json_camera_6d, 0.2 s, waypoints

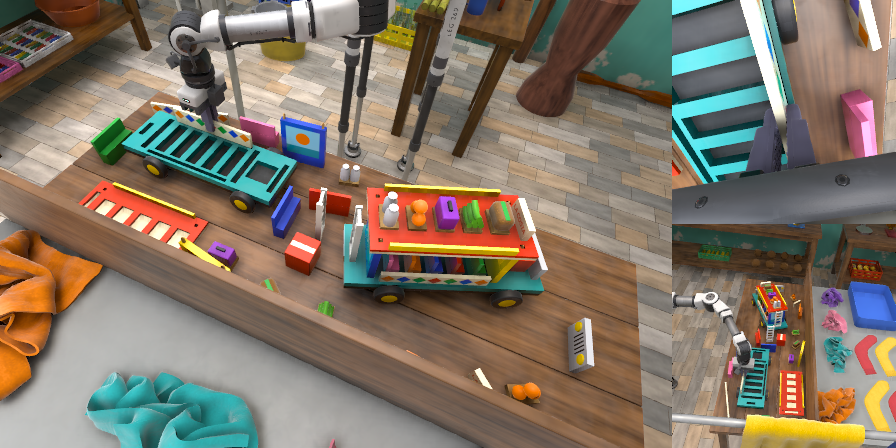R -304 -244 909, -6 57 82, 40 -74 55, 7. Base. Camera 721, 6 -57 -82
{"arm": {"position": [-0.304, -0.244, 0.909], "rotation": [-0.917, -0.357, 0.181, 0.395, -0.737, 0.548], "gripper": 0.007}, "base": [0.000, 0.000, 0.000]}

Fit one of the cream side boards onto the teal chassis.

{"arm": {"position": [-0.304, -0.241, 0.913], "rotation": [-0.917, -0.356, 0.181, 0.395, -0.738, 0.547], "gripper": 0.000}, "base": [0.000, 0.000, 0.000]}
